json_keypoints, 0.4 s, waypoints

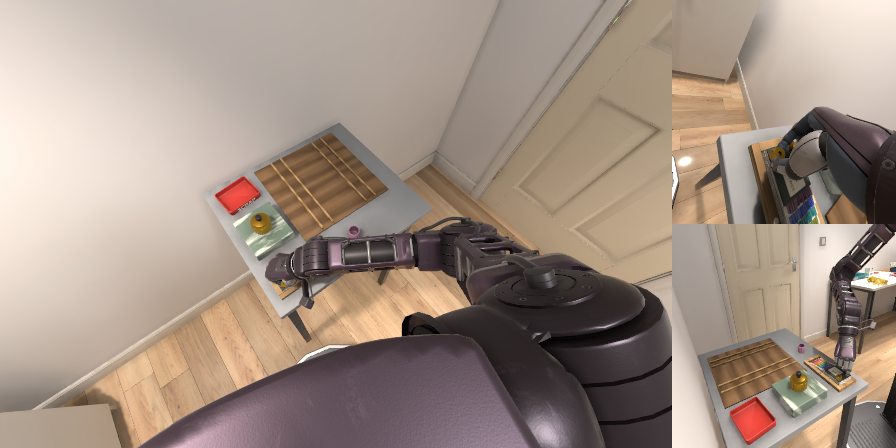R 362 13 825, -1 0 -100, 57 82 0, 5, tips 11 27 104, 13 52 105, 6 37 55, -8 34 50, -18 34 45. Base. Head -22 61. Camera 112 -27 1507, 46 -18 -87, -37 -93 0
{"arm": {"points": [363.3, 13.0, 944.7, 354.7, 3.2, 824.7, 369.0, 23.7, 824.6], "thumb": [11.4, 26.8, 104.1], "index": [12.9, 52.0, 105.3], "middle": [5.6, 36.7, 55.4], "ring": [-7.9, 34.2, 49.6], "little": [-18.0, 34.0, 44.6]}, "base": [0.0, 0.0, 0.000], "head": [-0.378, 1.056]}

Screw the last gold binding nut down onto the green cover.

{"arm": {"points": [362.1, 12.8, 945.0, 352.1, 10.4, 825.1, 371.5, 15.1, 825.0], "thumb": [13.7, 32.4, 102.6], "index": [13.3, 47.0, 104.0], "middle": [5.5, 36.7, 55.5], "ring": [-8.4, 34.7, 49.0], "little": [-17.8, 34.0, 44.5]}, "base": [0.0, -0.2, 0.000]}
